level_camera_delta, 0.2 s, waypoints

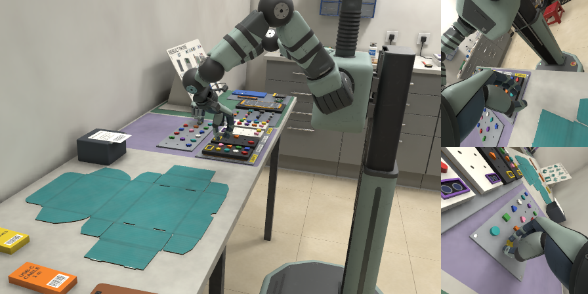R -59 545 1685, 0 100 -1, -29 0 -96, 5, tips 13 25 104, 13 50 105, 5 36 61, -9 34 54. L 22 442 1234, 1 100 0, -73 0 -68, 21, tips 12 -23 105, 20 -56 105, 5 -56 106, -8 -34 55. Base. Camera 557, 1 36 93, 100 -4 0

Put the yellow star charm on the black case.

R501502501500500500495t500509498i501491497m500500497r500500498 L500500500500500500501t500500500i500500500m500500500r500500500 B500500500
